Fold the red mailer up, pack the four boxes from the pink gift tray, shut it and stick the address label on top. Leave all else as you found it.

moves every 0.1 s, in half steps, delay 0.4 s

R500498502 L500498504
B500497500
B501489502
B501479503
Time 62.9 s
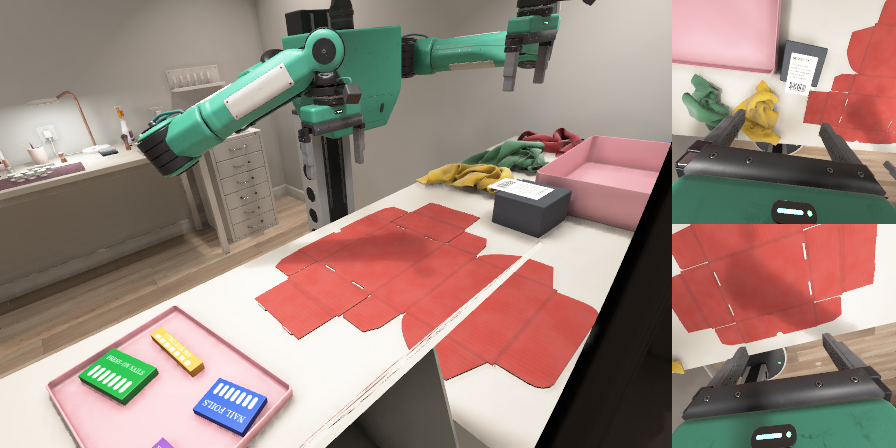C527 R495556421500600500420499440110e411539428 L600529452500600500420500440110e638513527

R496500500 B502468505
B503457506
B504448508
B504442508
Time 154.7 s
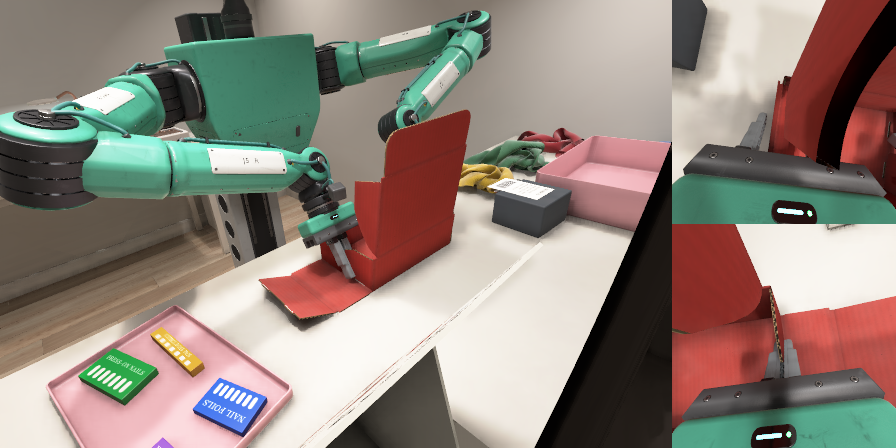C527 R500598386534585461424500435002e413522351 L544590419523590464421496439050e585503504

hold
hold
L500500498
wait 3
R494512502496504500514
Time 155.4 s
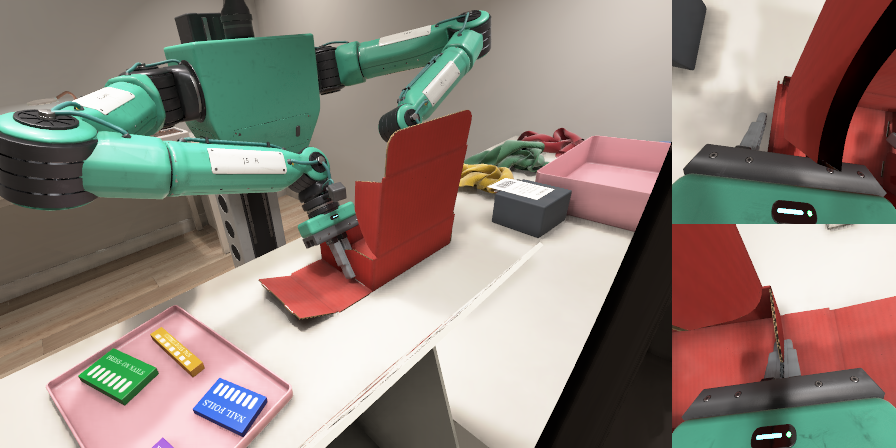C527 R500598386534585461424500435002e413522351 L544590419523591464421496439050e585503504

R496504502492508496510
R502492500490506494500
R502486500490502494500
R502482498
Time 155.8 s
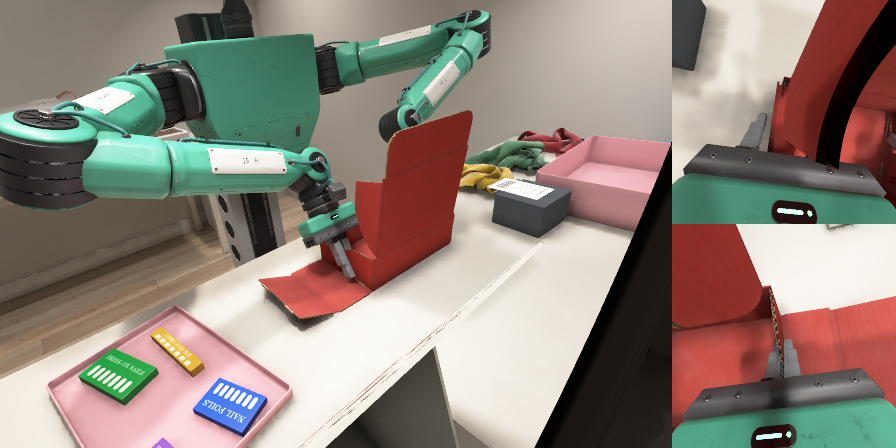C527 R500598386534585460424500436014e413523352 L544590419523591464421496439050e585503504

R502482496496500496500
R502488498
hold
hold
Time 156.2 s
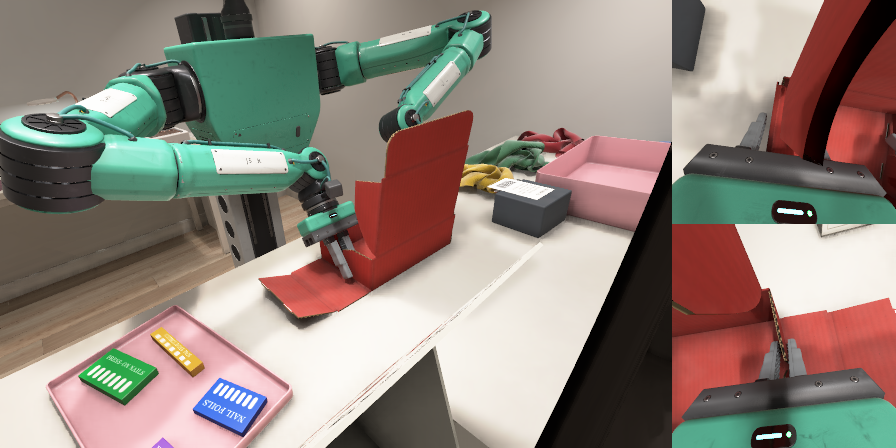C527 R500596385536582455422500437012e414523352 L544590419523591464421496439050e585503504

hold
R498498502500502500487
R498500504
R498500504
hold
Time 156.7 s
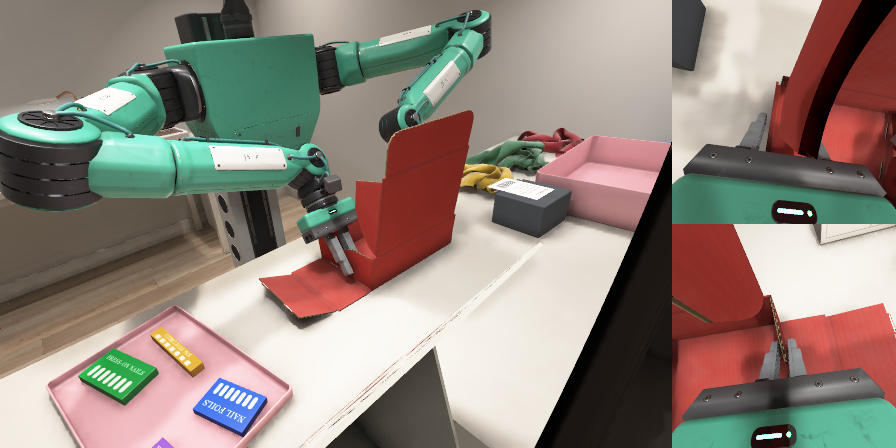C527 R501595385537581455422500437012e414523352 L544590419523591464421496439050e585503504

R498500502498500500500e506494500
R498502502
R498506504496500498500
R498512504494500498500
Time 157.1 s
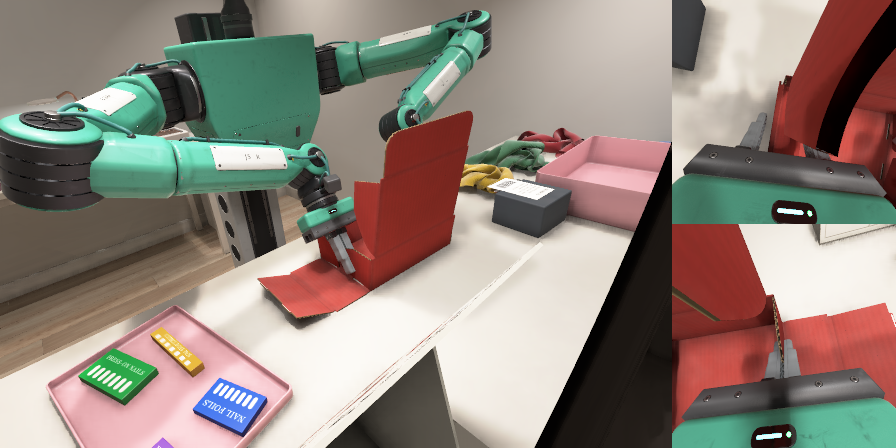C527 R500594385536581454421500438002e415523352 L544590419523591464421496439050e585503504

R496518504492500496500
R496524506490500494500
R496526506
hold
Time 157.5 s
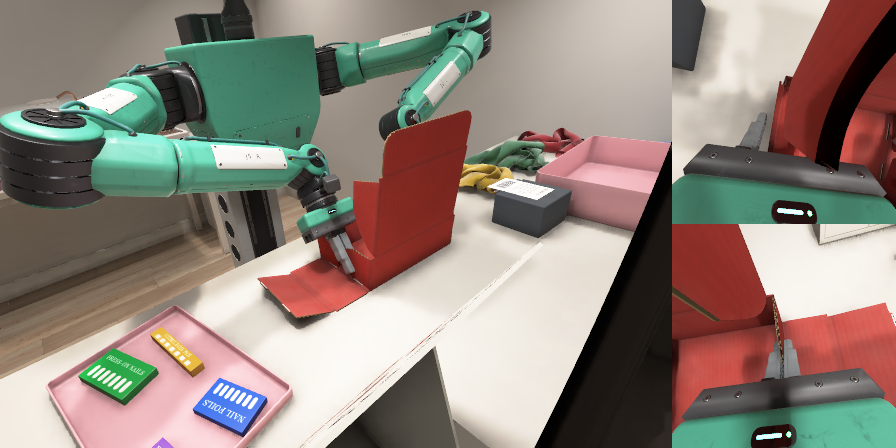C527 R500595385537580453421500438002e415523352 L544590419523591464421496439050e585503504

hold
R494524506492500496507
R494522506494500498500
R494518504496500498507
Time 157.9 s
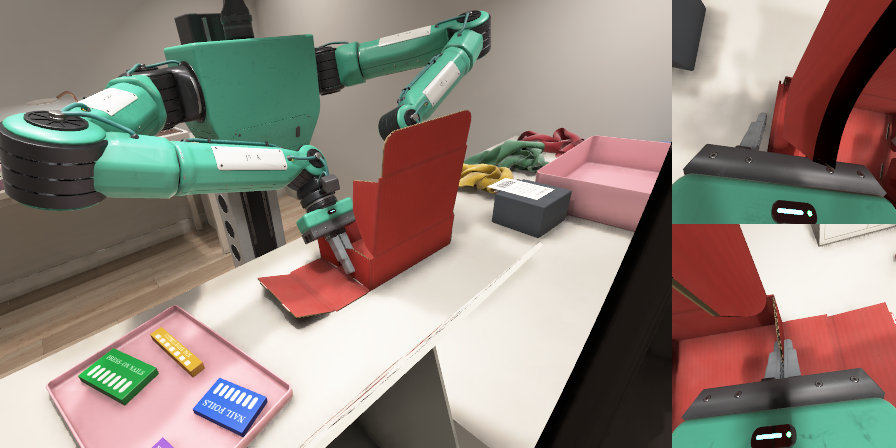C527 R500595385538579452421500439002e415523352 L544590419523591464421496439050e585503504

hold
hold
R494518504
R494522504
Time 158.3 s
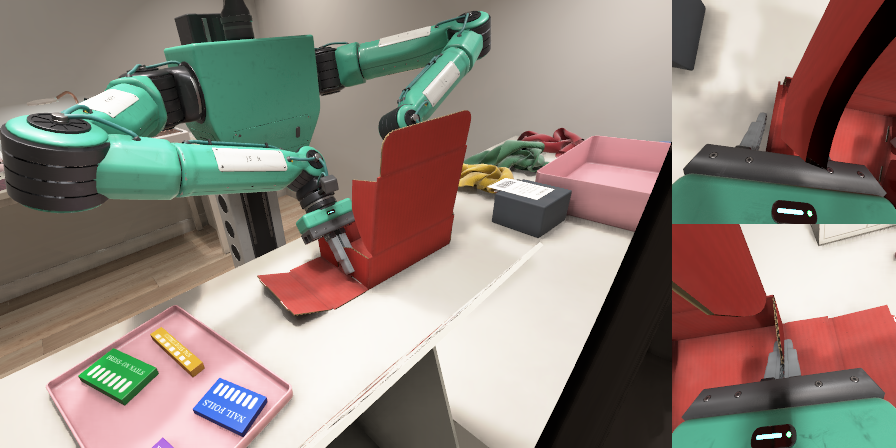C527 R500595386538579452421500439003e416524352 L544591419523591464421496439050e585504504

hold
R494522506
R494522506
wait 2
R494510504494504500514
R494502504494506500510
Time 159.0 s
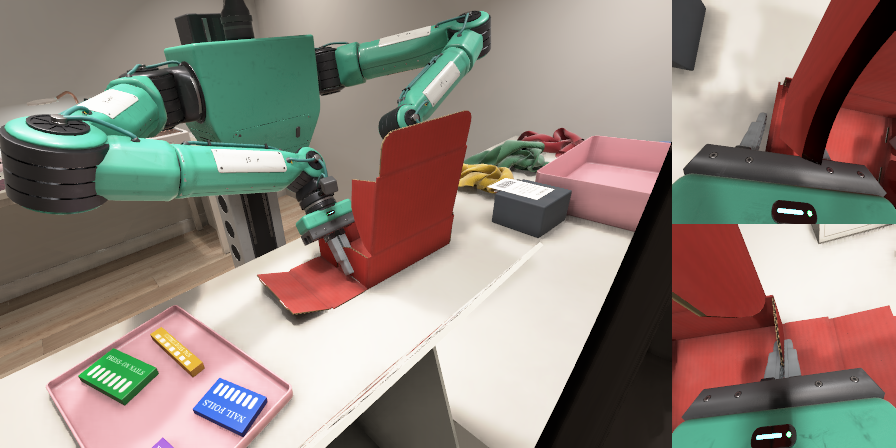C527 R500596386538579452421501439003e415524352 L544590419523591464421496439050e585503504

R500494500494504496500
R504484496492502494500
R506484492490500494500
R509488488490500494500e506490500
R506494490492500496500e506492500
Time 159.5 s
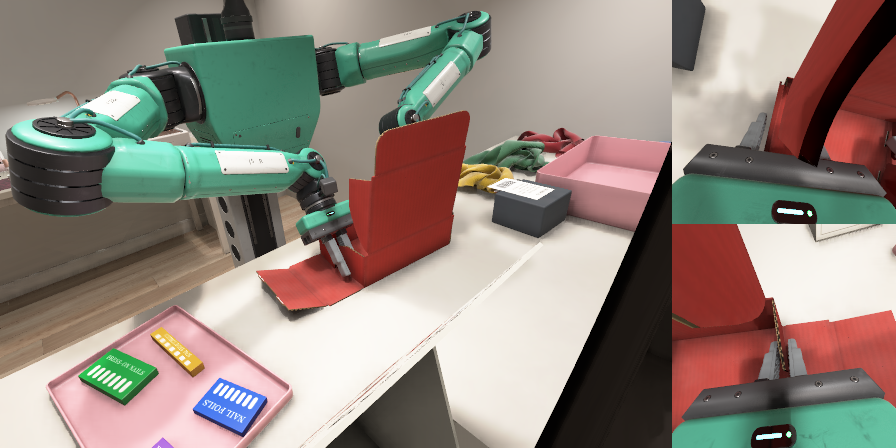C527 R500596386537578450420500441013e416525352 L544591419523591464421496439050e585503504

R502496498496500498500e506500502
hold
hold
R498500504500504500487
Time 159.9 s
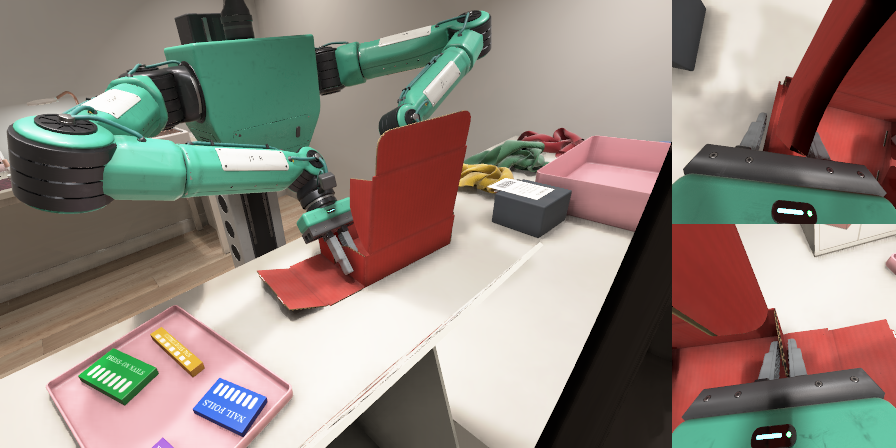C527 R501594384540574445419500441013e417523352 L544590419523591464421496439050e585503504

R498500506500506500500
R498500506
hold
R496502502
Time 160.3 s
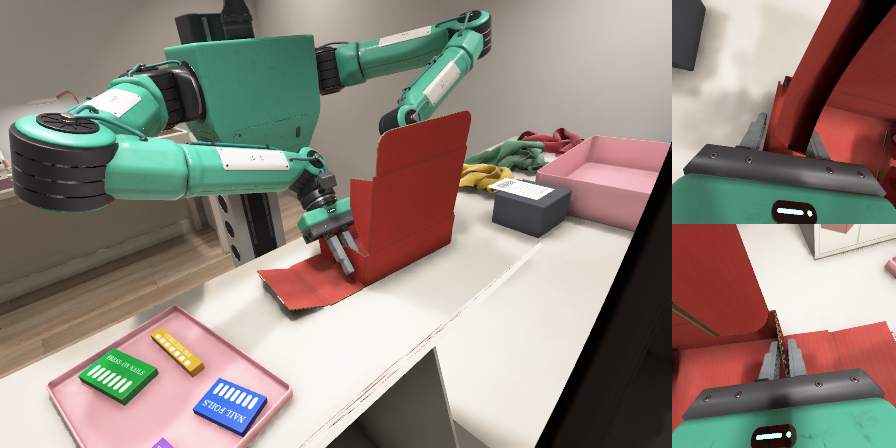C527 R501593384539573445419500442003e418524352 L544590419523591464421496439050e585503504

R496504502
R496506504498500500500
R496510504
R496514506
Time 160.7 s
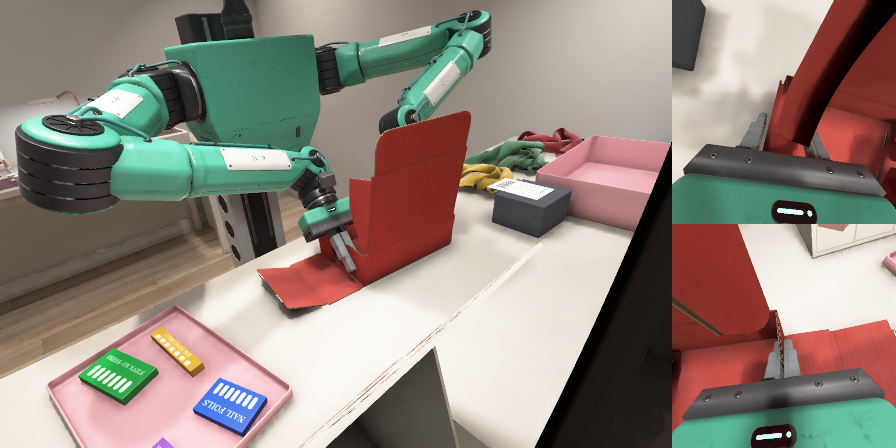C527 R501593385539573444418500443002e419525353 L544590419523591464421496439050e585503504

R496518506500500502500
R496520506
hold
hold
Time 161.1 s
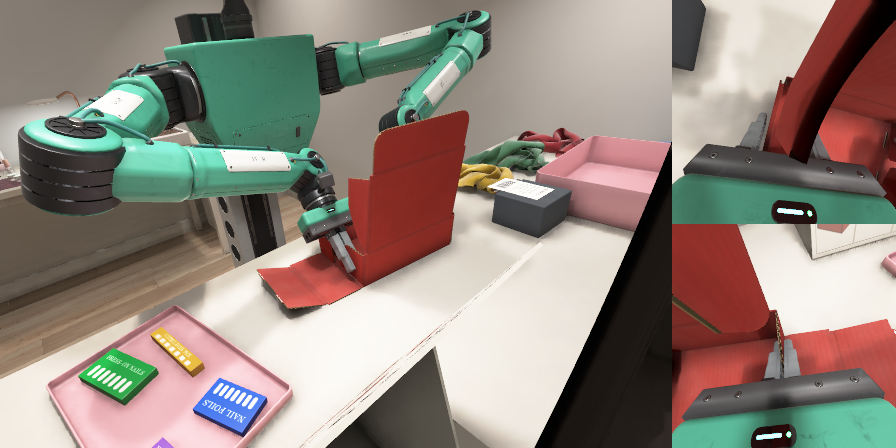C527 R501594385540571442418500443002e419526353 L544590419523591464421496439050e585503504

R494504506502502502514 L502500500496502496500
R492492510500504502511 L502502500492504492500
R489484516e510492502 L502500502490506490500e498502498
R487486521 L500498502491506488500
R487492519 L500498502491504488500
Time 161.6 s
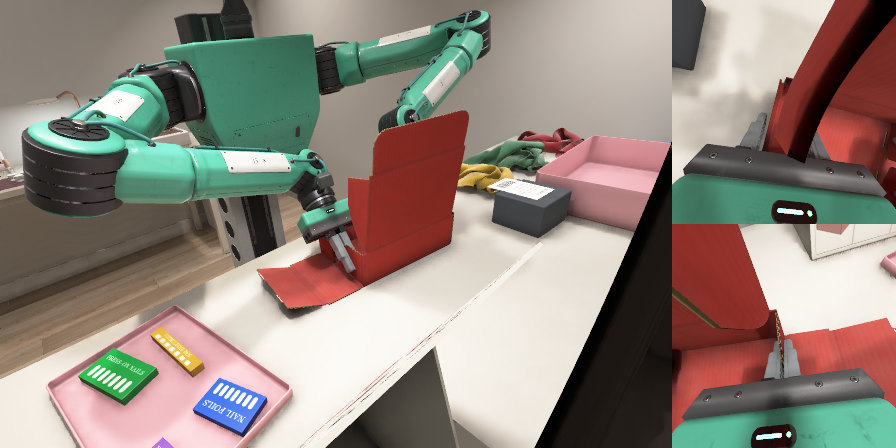C527 R501594385540571442417500444003e419526353 L544590419523590464421496439050e585504504

R491500514 L500500500490504490500
R496504506 L502500500490506490500
R498506502 L502500502490504490500
R500508498 L500500502494502492500
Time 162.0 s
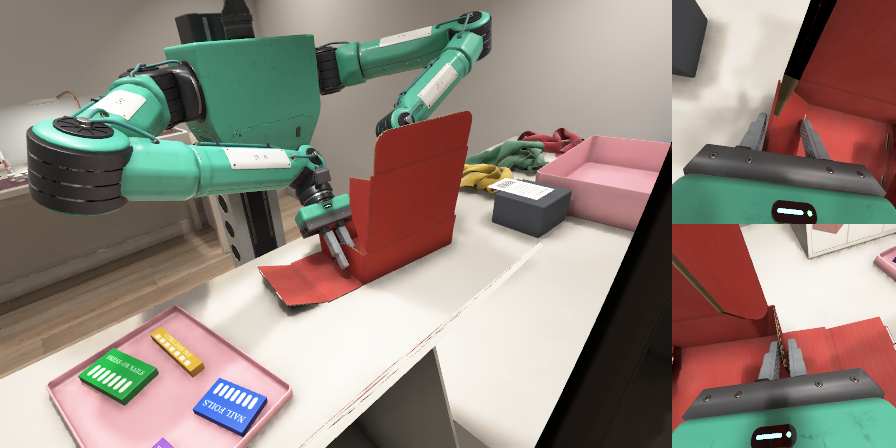C527 R498592389538571441417499445013e421526353 L544591419529586457419498442050e585504504

R502510494
R504512492
R504510492498500498500
R502506494
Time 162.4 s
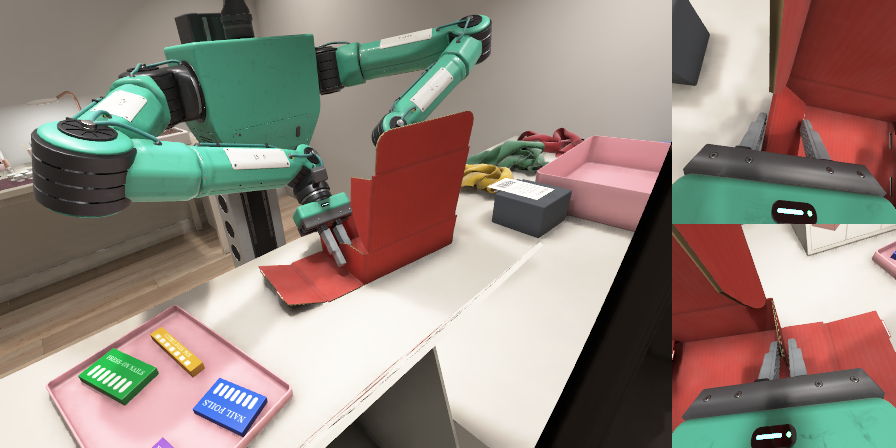C527 R498593390538571441417500445013e421526353 L545591419533580450417500444050e586506504

hold
hold
hold
R502504500498504498496
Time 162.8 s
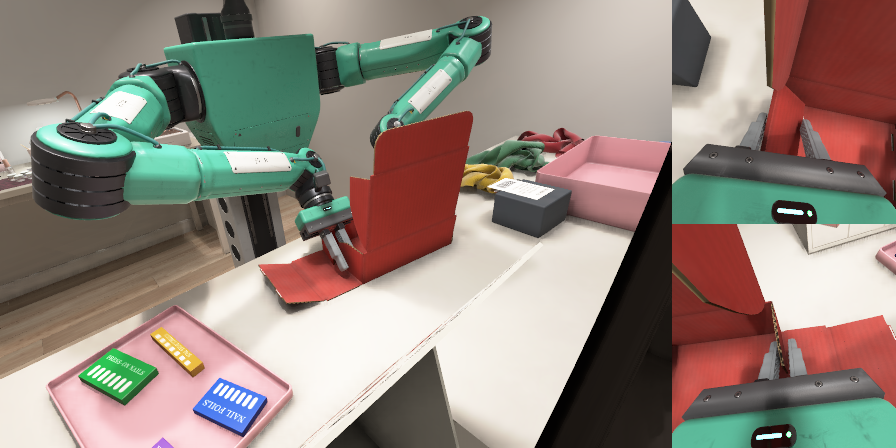C527 R499594388539571442417500445013e421527353 L545591419534580450417501445050e586506504

R502502504496506498500
hold
R500504504496502498497
hold
R496504500498502500497
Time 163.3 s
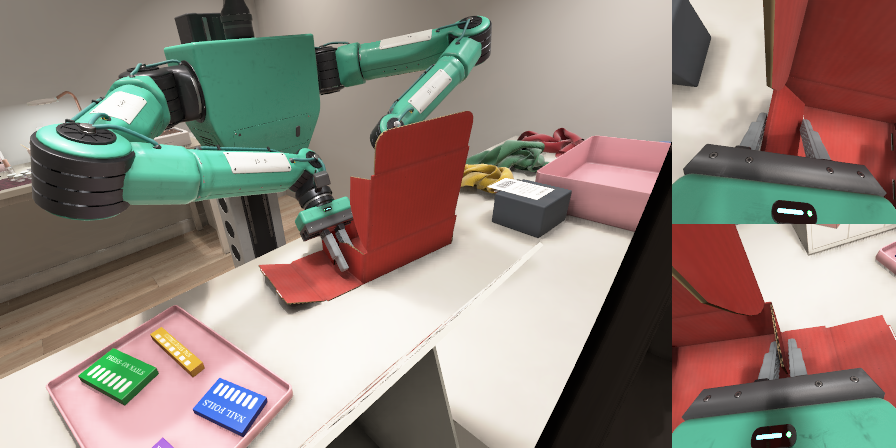C527 R499594388538571441416500446009e422528354 L545591419534580450417501445050e586506504

hold
R496506500
R496508502502502502506
R496512504504502504500e502498498
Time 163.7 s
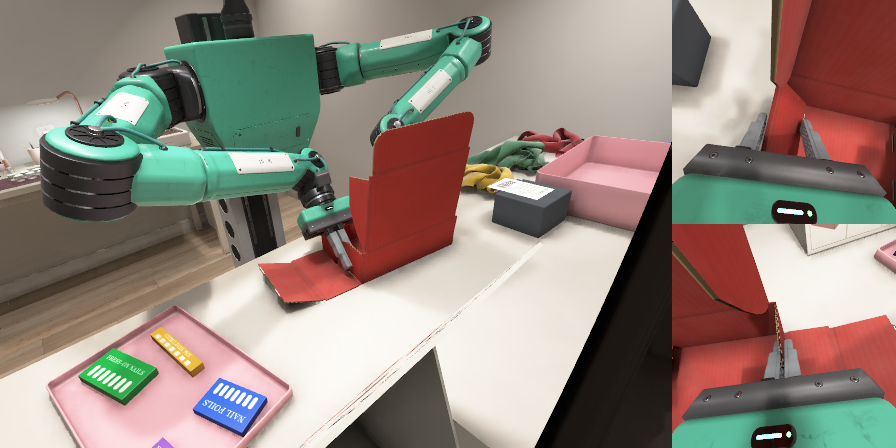C527 R500594388538571440415500447003e422528354 L545591418534580450417501445050e586506504

R494516506510500508500
R492522508514500511500
R492526510517500513500
R490528510517500513500
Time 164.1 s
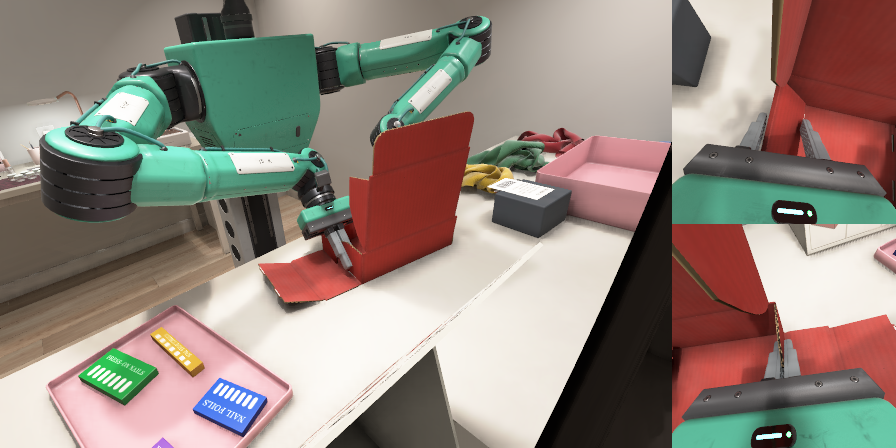C527 R500594389537571440415501448002e423528354 L545591419534580450417501445050e586506504

R492524506512500509500
hold
hold
R496518502500500502490
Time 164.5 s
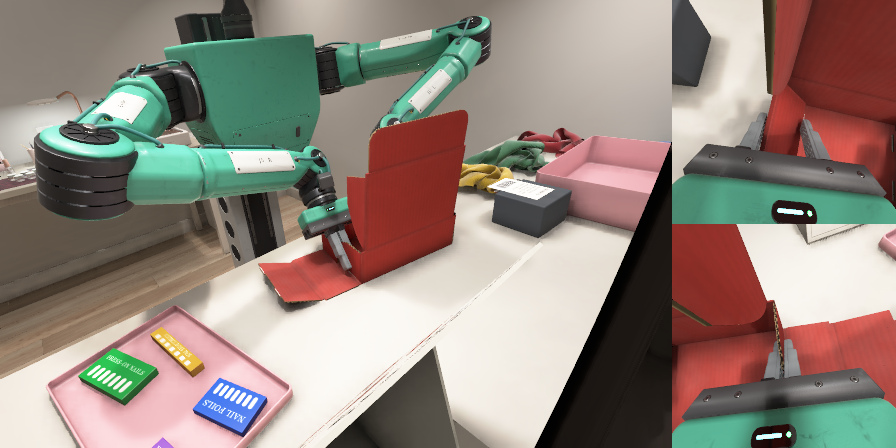C527 R499596390533578447415501448003e421528353 L545591419534580450417501445050e586506504

L500500500500502500500
R496518500 L508502502498506500500
L518506505498508500500
L520506505498508496500e505496518
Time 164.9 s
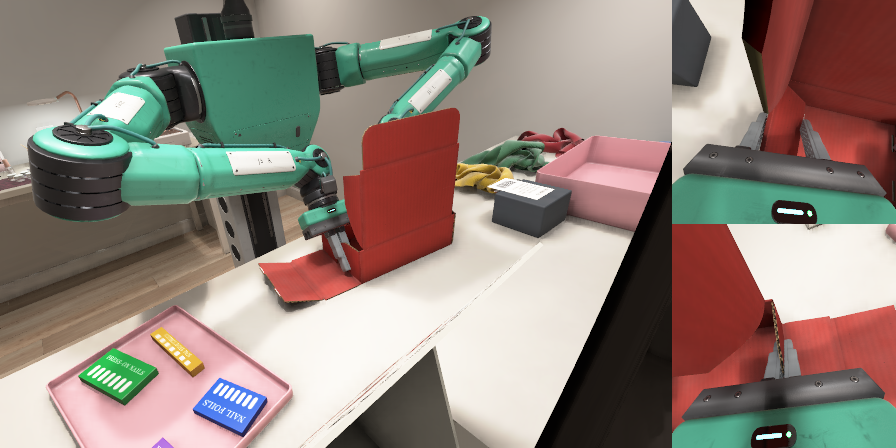C527 R499597390531581450415501447003e420528353 L545591419534580450417501445050e586506504

L516502503500508492500
L510502502507504484500
L508502502511500476500
L506508502511500472500
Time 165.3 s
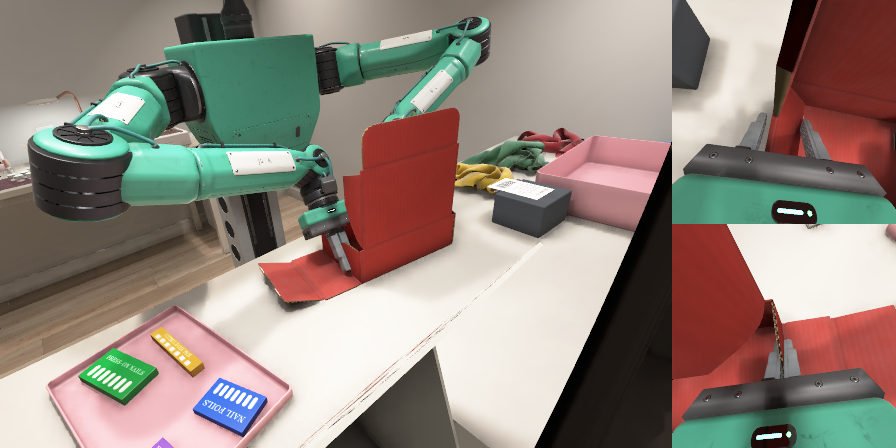C527 R499597390531581450415501448002e420528353 L547592419532579448414500448050e587507508

L506512502511500472500
L508512504513500475500
L508510504511500476500e480496453
L506510502507500484500e485500467
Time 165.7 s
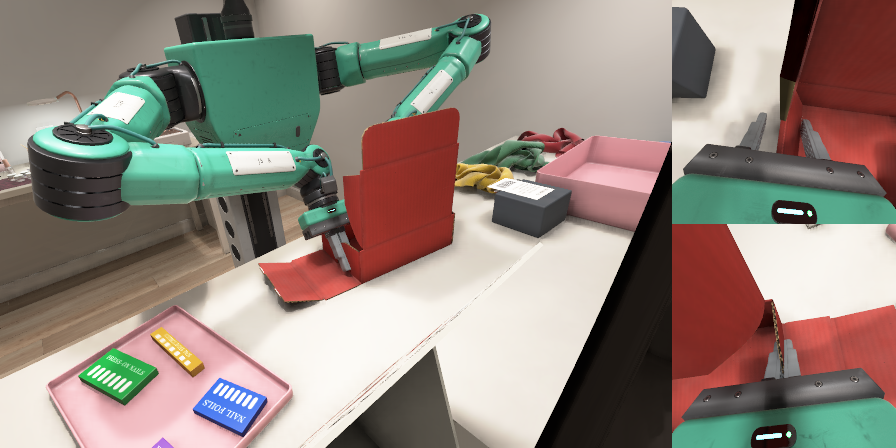C527 R499597390531581450415501448002e420528353 L549592420540577451414513451050e585505502

Le493506484
hold
hold
L500504500498498498469
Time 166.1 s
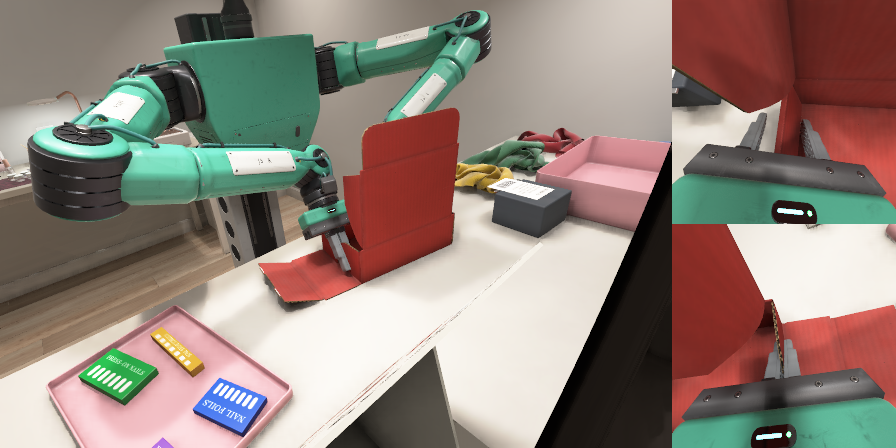C527 R499597390531581450415501448002e420528353 L551593421552574457417532454050e582503494

L498502498
L498500498
L504500500498498498500
hold
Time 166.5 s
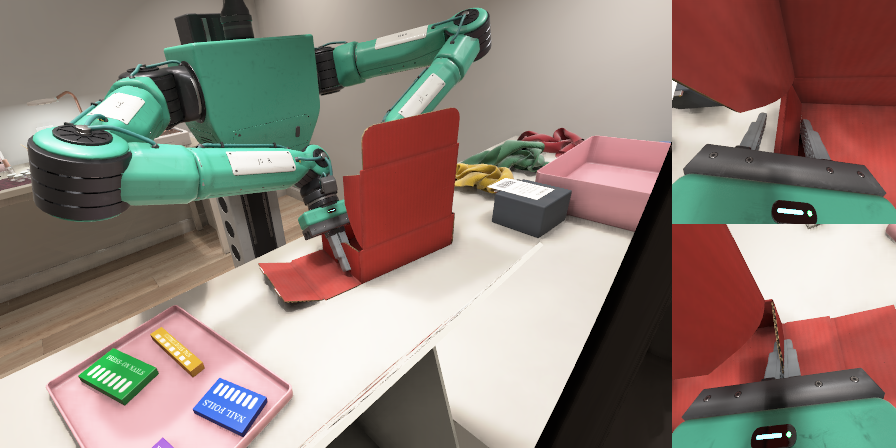C527 R499597390531581450415501448002e420528353 L551593421553574458417533454050e581503493

L506502502
L506506502498498494492
L508512502
L510522502496500492500
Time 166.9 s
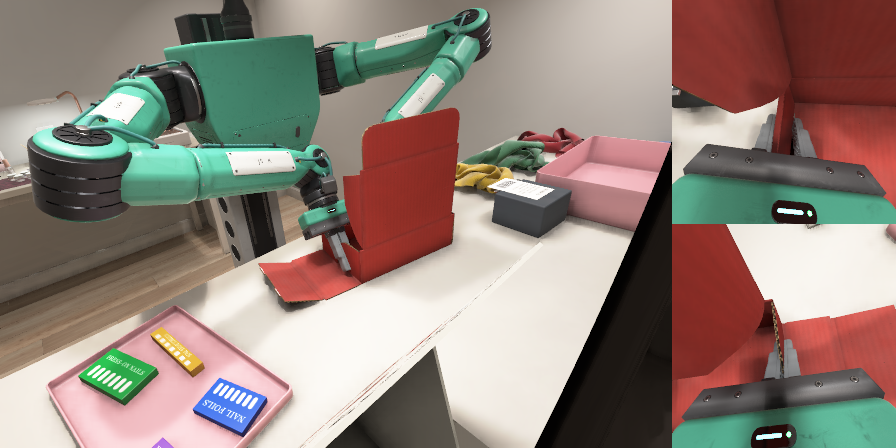C527 R499597390531581450415501447002e420528353 L550593420552574458417531454025e581503494

L512532503494500490500e502540494
L512534503e502538492
Le500532490
hold
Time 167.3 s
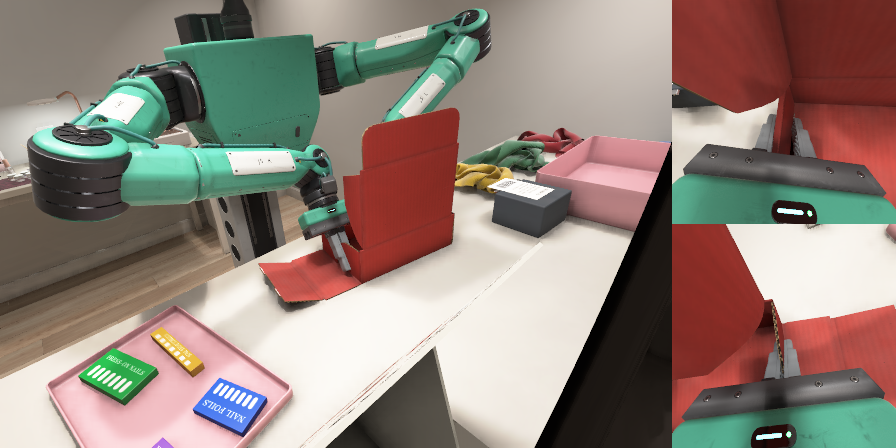C527 R499597390531581450415501447002e420528353 L550593420551574457417530454024e582504495

hold
L502502498500500500500
hold
hold
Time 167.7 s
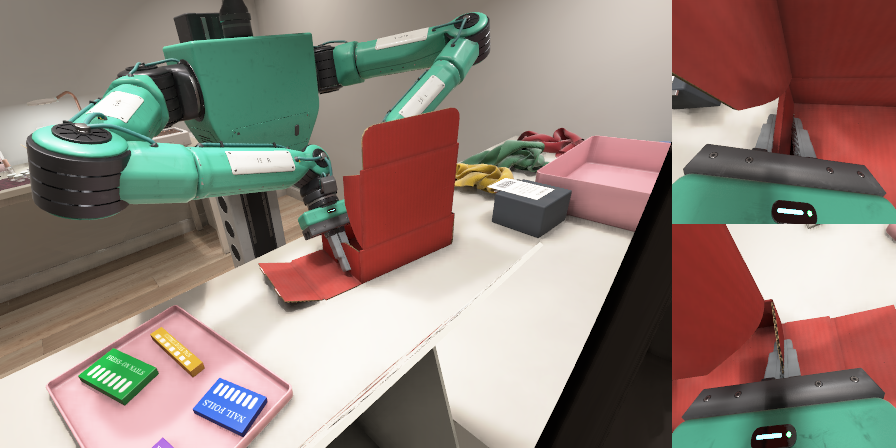C527 R499597390531581450415501447002e420528353 L550594420551574456416530454024e583506495

hold
hold
L498498500500500500500
hold
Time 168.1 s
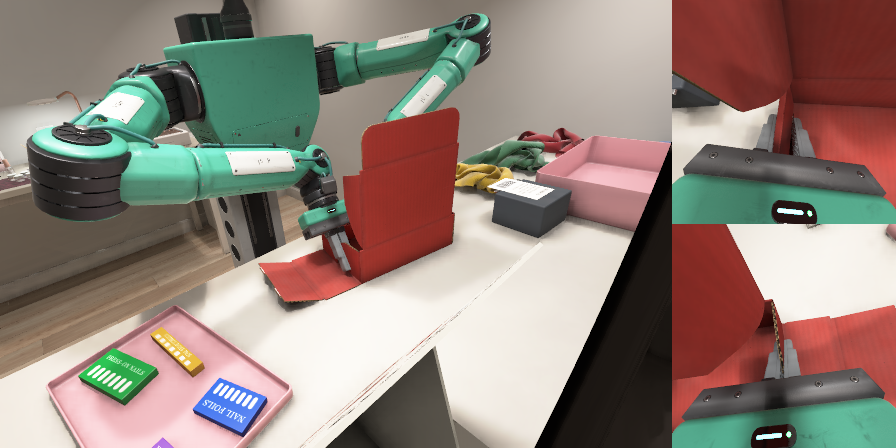C527 R499597390531581450415501448002e420528353 L550594420549575455416528454022e583506497

hold
L500500500500500496506
L498498500500500500500
hold
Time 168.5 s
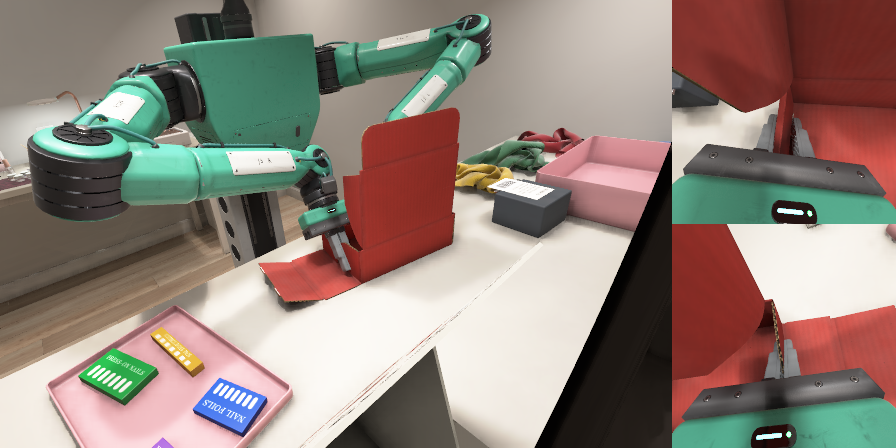C527 R499597390531581450415501448002e420528353 L550593420548575455415526454021e583506498

hold
L500500500
L500502500500500496514
L506514502500500490509
L512530505501498482500
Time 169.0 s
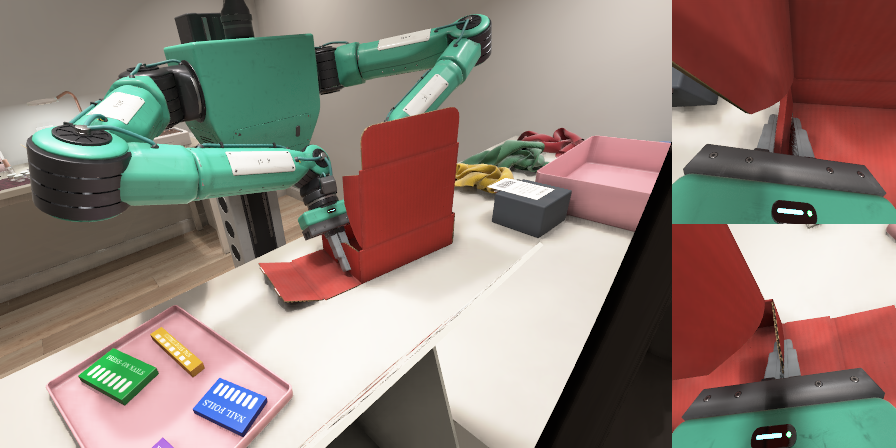C527 R499597390531581451415501448002e420528353 L550593420547576455415525454021e584506498

L512534507501498484500
R496518500 L508532504
hold
hold
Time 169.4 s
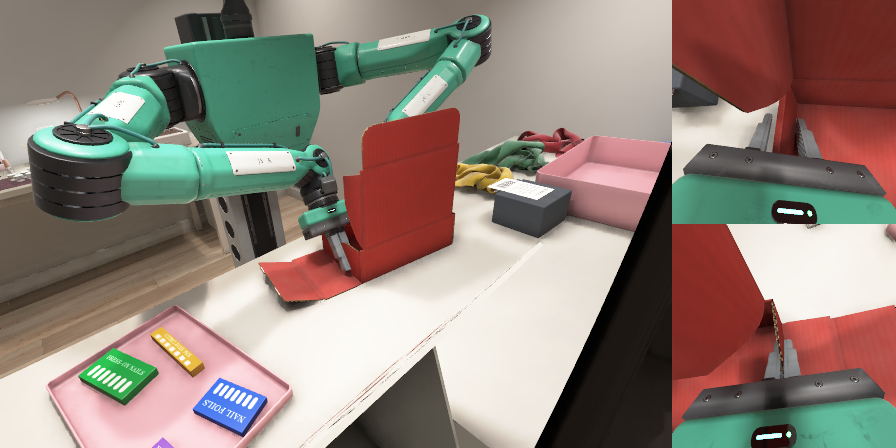C527 R499597390531581450415501448002e420528353 L550594420550574455416528454030e583507496

hold
hold
hold
L508528502494498494493
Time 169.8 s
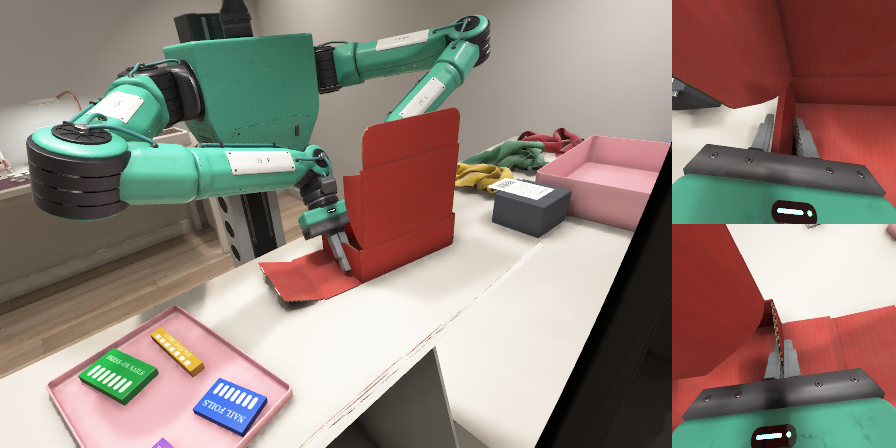C527 R499597390531581450415501447002e420528353 L550594420552574456417532455030e583507495

hold
L510528502492498492493
hold
L510528502
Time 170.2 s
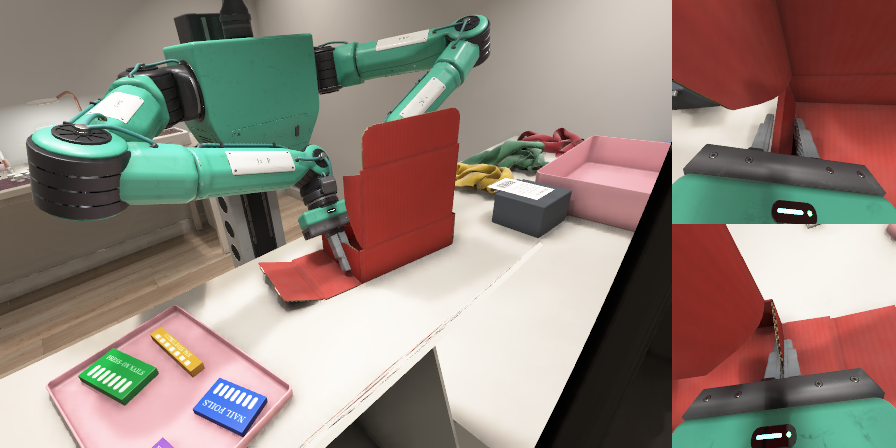C527 R499597390531581450415501447002e420528353 L550594420551574457416531455028e583507495

hold
hold
L510530502
L510532502
L510534502
L512536503
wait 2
L512536503492500490514
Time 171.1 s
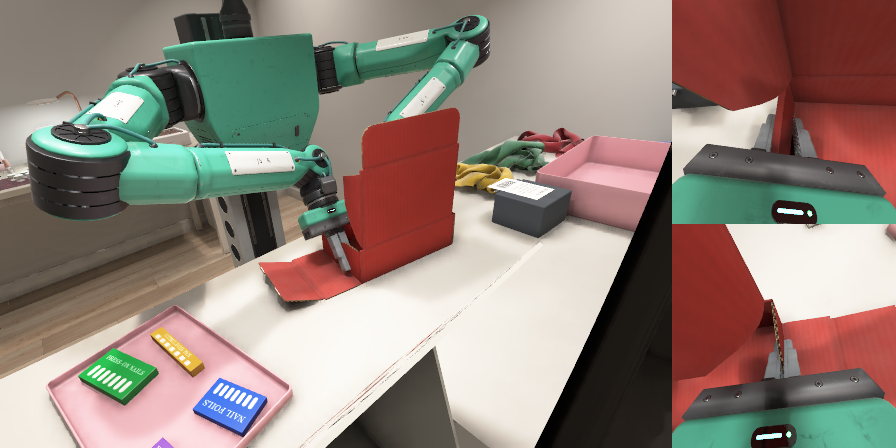C527 R499597390531581451415501447002e420528353 L550594420551574457417531454026e583507495

L512536503492500490503
hold
L510534502
hold
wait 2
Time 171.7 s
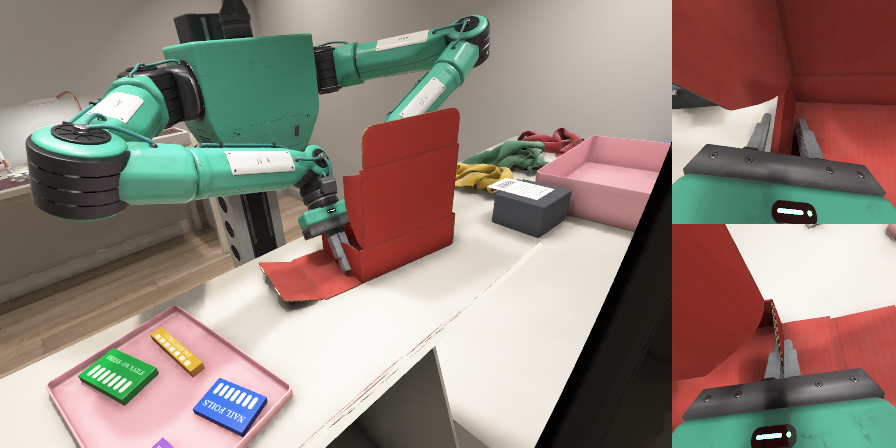C527 R499597390531581451415501447002e420528353 L550595420552574458417532455030e583507495

L512536503
hold
L512538503
L512540503488498491500e504548500
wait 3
L512530503490498492480
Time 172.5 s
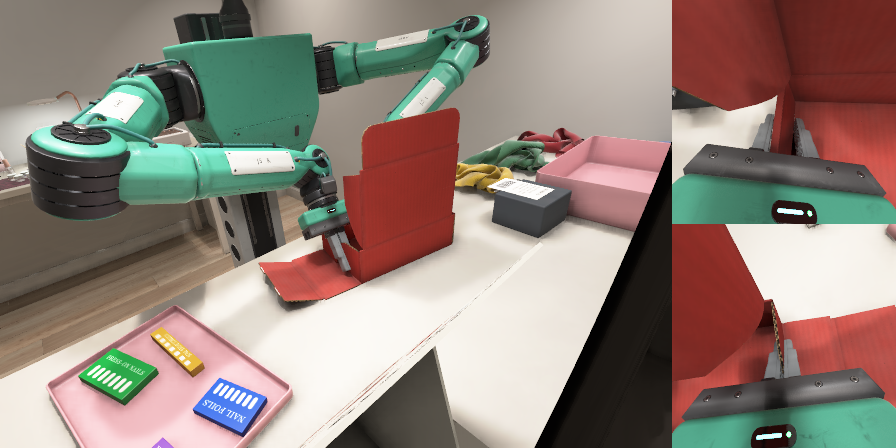C527 R499597390531581451415501447002e420528353 L550595420551575457416532455029e583508496

L510524502492498492500
L510518502
L508516500492498490500
hold
hold
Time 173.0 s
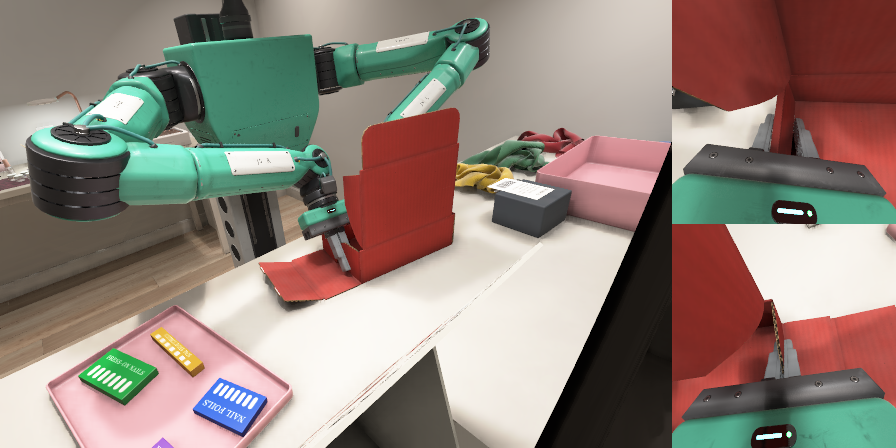C527 R499597390531581451415501447002e420528353 L550595420550575458416531455026e583508496

hold
hold
hold
R500500500500500500500
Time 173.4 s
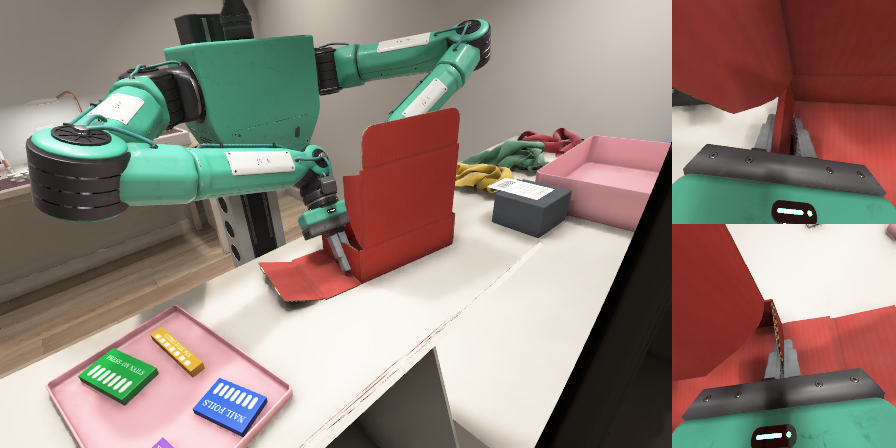C527 R499597390531581451415501447002e420528353 L550595420550576458416529454025e583509497

hold
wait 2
R498508500498500500514 L510518502493502486515
R496514500498502502511 L510522502
R498512500 L510526502493502486494
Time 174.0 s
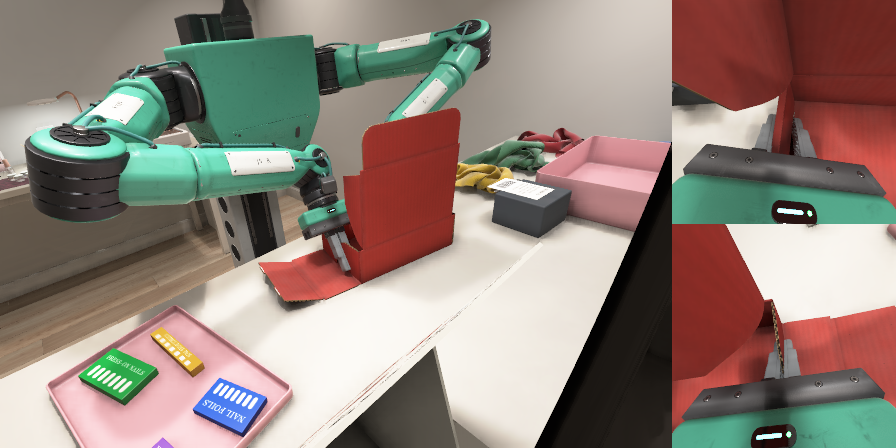C527 R499597390531582451415501447002e420528353 L550595420550576458416529454025e584509497

R500504502496500500500
R502492502496498496500
R502484502496498496500 L510528502
R502486500 L510528502492500492496
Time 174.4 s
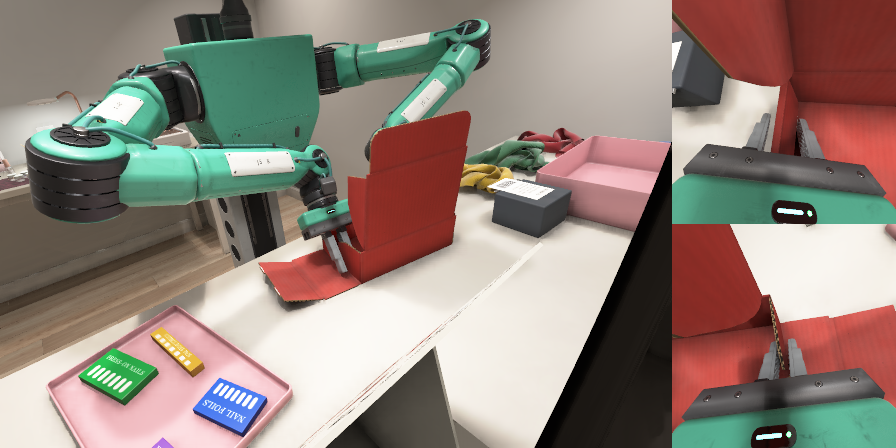C527 R498597390530582451415500448013e420528353 L550595420551575457417531454028e583509496

hold
L512530503
L512532503
L512536503490500490500
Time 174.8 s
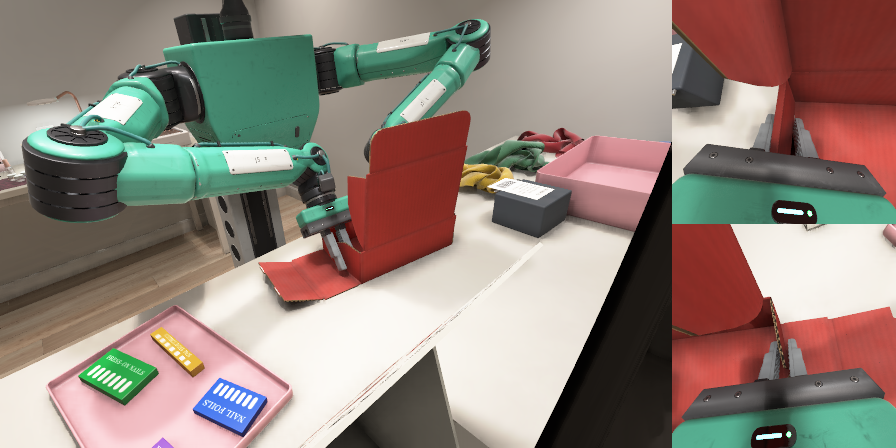C527 R498595390532581450415501447013e420528353 L550595420551574457417531454028e583509496

L512538503
L512540503
hold
L512540503
hold
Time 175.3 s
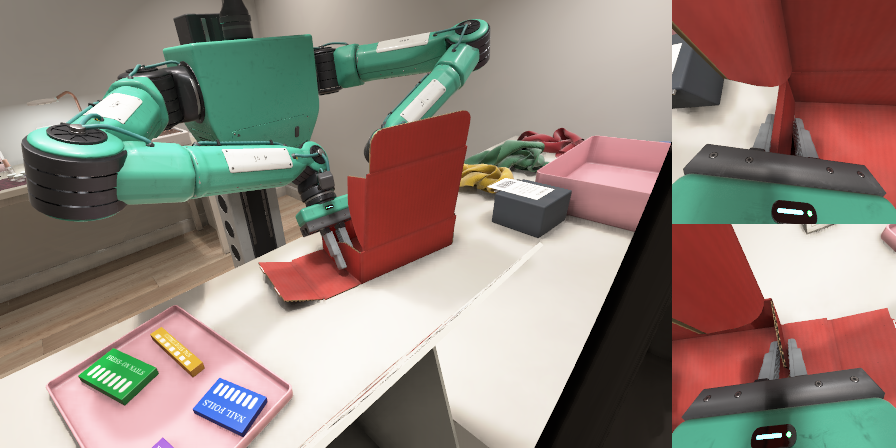C527 R498595390532580450415501447013e420528353 L550595420551574457417531454028e583509496

hold
hold
R504500500
R506500500
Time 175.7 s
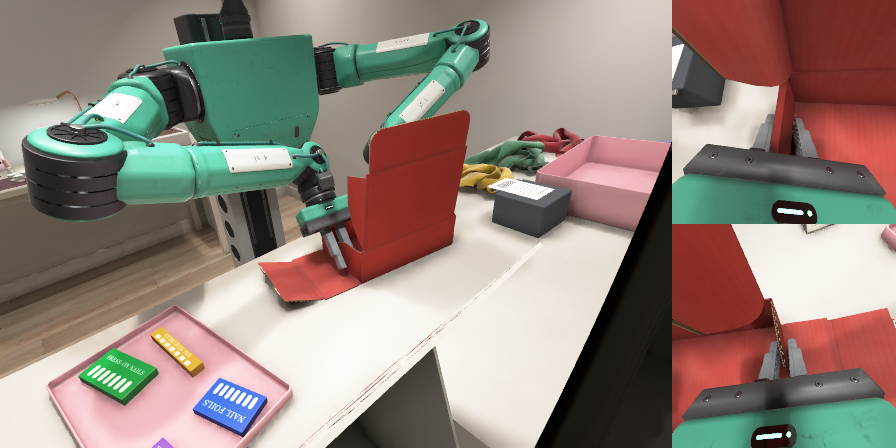C527 R498595390532580450415501447013e420528353 L550595420553574458418533454028e583509496

hold
L512538503490502494504
hold
hold
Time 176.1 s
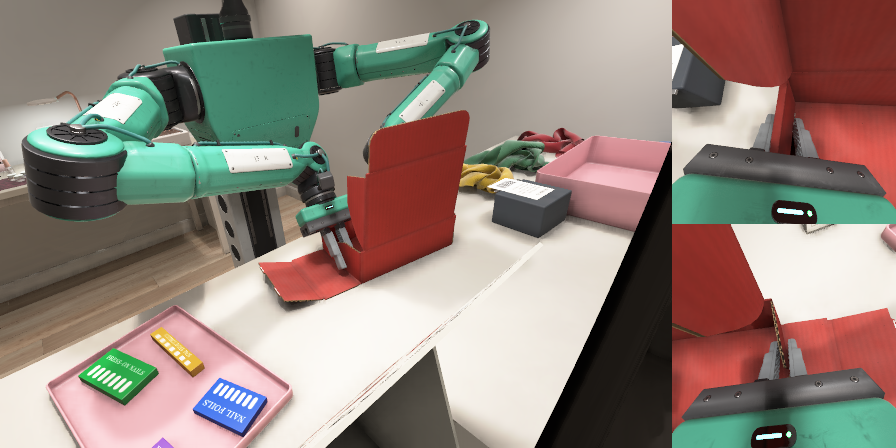C527 R498595390532580450415501447013e420528353 L550595420553574458418533454028e583509495

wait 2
L510536502492504494514
L510534500492502494512
L508532500
L506526498488502495500
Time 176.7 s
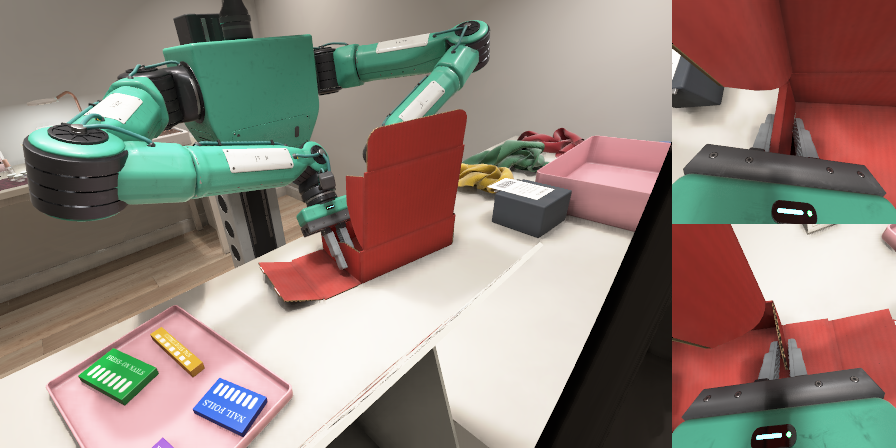C527 R498595390532580450415501447013e420528353 L550595420553573458418533453028e583510495

L504522496484500505500
L500516496479500515500
L498508496473498531500e523522563
L494500494470498541500
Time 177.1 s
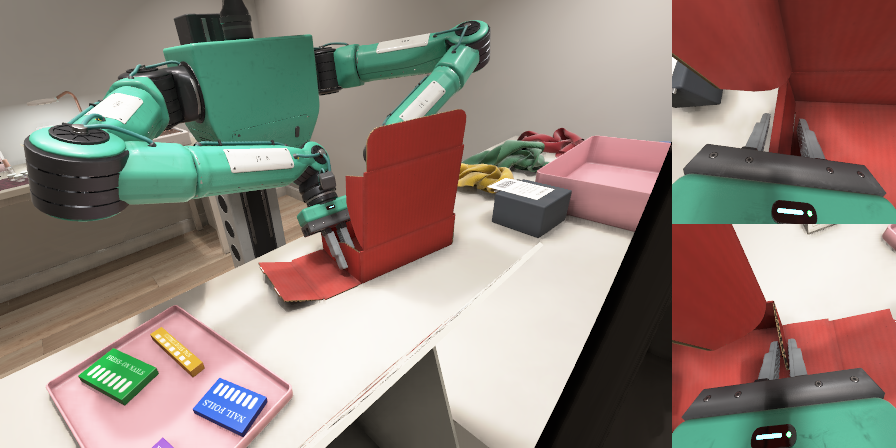C527 R499595390532580450415501447013e420528353 L550595420552574458417532454040e583509496

L498498496477498529500
hold
L498502500
L498502500
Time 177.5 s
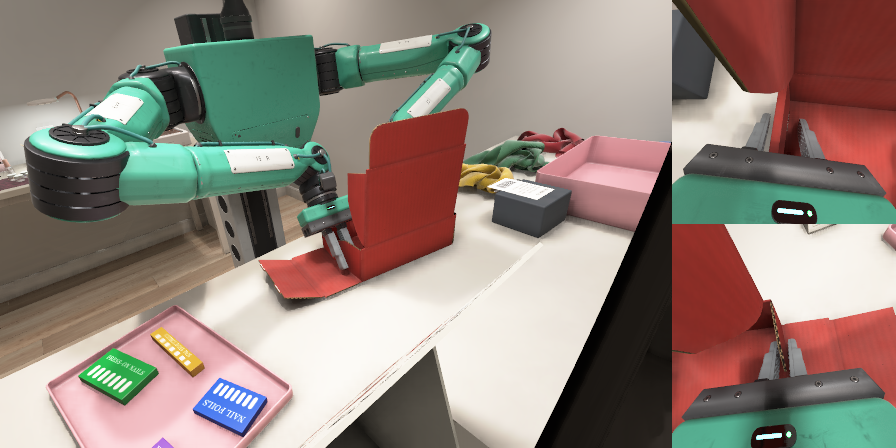C527 R499595390532580450415501447013e420528353 L549595419536579450414508450040e587511507

hold
L500504502496502500460
hold
hold
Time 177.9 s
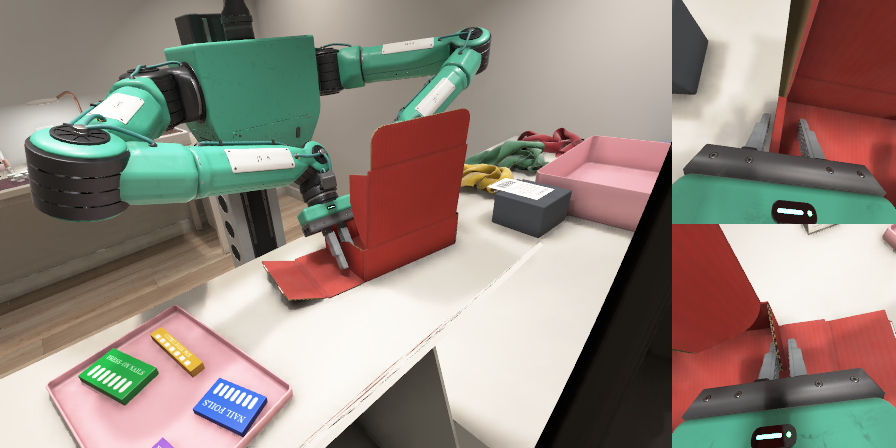C527 R499595390532580450415501447013e420528353 L549594419532578446414501450040e588512510

hold
L502504500496498498500
hold
hold
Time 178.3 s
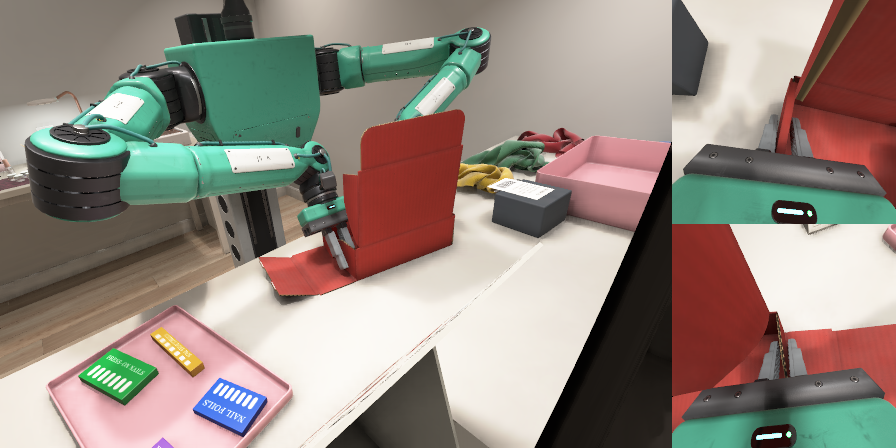C527 R499595390532580450415500447013e420528353 L548594419531578446413500451009e588512511

R481456531500500500537e508478500
R465414559e516460501 L500504498
R465408561e520456503
R474430537502500502500e508464500
